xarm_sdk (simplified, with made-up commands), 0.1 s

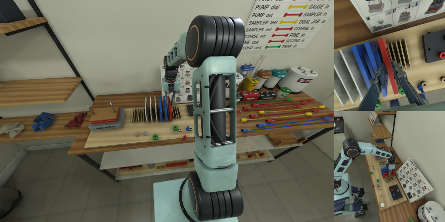R 557 26 117, 0 0 -100, -2 -100 0, 20. Base. Camera -1 124 638, 68 -9 -73, -14 -99 0
arm.set_servo_cartesian([557.5, 25.7, 117.1, -180.0, 0.0, -1.4])
arm.set_gripper_position(123)
base.move(0.0, 0.0, 0.0)

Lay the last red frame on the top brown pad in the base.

arm.set_servo_cartesian([557.5, 25.7, 117.1, -180.0, -0.1, -1.4])
arm.set_gripper_position(0)
base.move(0.1, 0.2, 0.0)
